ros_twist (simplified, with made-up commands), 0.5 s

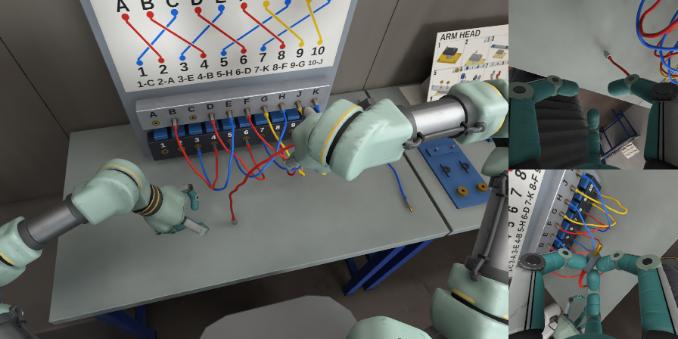R 444 -128 1221, 59 -14 -79, -80 0 -60, 12, tips 0 -18 133, 10 7 132, -11 7 132. L 436 114 1016, 7 -45 -89, 92 -31 23, 42, tips 0 29 133, 25 -14 132, -25 -15 132. Base. Camera 94 76 1698, 55 -16 -82, -23 -97 3

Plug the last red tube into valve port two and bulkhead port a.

right_twist: {linear: {x: 0.008, y: -0.117, z: -0.018}, angular: {x: 0.01, y: 0.19, z: 0.00}}
right_gripper: {position: 0.000}
right_thumb: {thumb_x: 0.000, thumb_y: 0.000, thumb_z: 0.000}
right_index: {index_x: 0.000, index_y: 0.000, index_z: 0.000}
right_middle: {middle_x: 0.000, middle_y: 0.000, middle_z: 0.000}
left_twist: {linear: {x: 0.000, y: -0.081, z: -0.021}, angular: {x: 0.00, y: 0.00, z: 0.00}}
left_gripper: {position: 0.043}
left_thumb: {thumb_x: 0.000, thumb_y: 0.000, thumb_z: 0.000}
left_index: {index_x: 0.000, index_y: 0.000, index_z: 0.000}
left_middle: {middle_x: 0.000, middle_y: 0.000, middle_z: 0.000}
cmd_vel: {linear: {x: 0.000, y: 0.000}, angular: {z: 0.000}}
